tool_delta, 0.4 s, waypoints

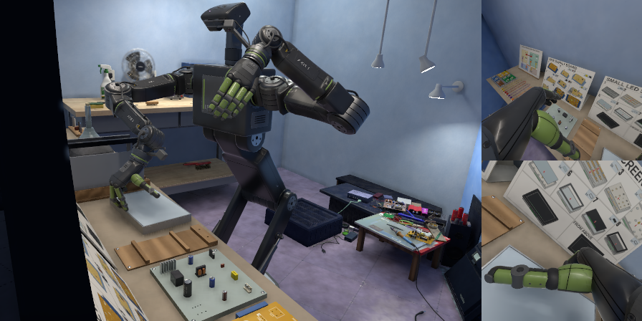R -327 469 1030, 4 100 4, -77 6 -63, 47, tips 111 -9 68, 23 53 127, 7 53 125, -10 43 56, -21 42 51. L -54 126 877, -55 84 1, 1 -1 100, 96, tips 15 12 123, 21 -106 124, 4 -106 125, -13 -107 122, -28 -104 102. Base. Camera 513, 1 29 96, 100 -5 0

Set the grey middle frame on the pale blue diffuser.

R500497491500500500496t504501491i500499500m500499500r500499500l500499501 L500500500 B500500500
